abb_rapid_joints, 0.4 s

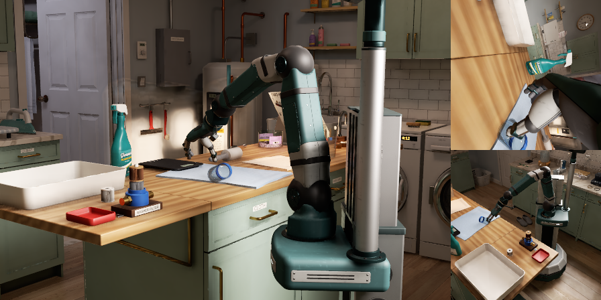R joints 53 5 112 14 -40, 382 -446 107, -13 -46 -88, 92 -38 6, 79, tips 16 0 125, 22 94 126, 4 93 125. Torso joints 479. Base. Camera 187 1521 425, 6 -99 -15, -100 -6 0
MoveAbsJ [53.1,4.9,112.1,14.5,-39.7], vmax, fine, tool0;
g_MoveTo 78.9;
Set_thumb [15.5,-0.2,124.8];
Set_index [21.6,93.9,125.6];
Set_middle [4.3,93.5,125.3];
Set_torso [479.2];
Set_base [0.0,0.0,0.0];

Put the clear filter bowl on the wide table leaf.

MoveAbsJ [59.5,10.3,109.0,7.9,-54.0], vmax, fine, tool0;
g_MoveTo 79.4;
Set_thumb [15.6,-0.1,124.8];
Set_index [21.6,94.7,125.7];
Set_base [0.1,0.0,0.0];
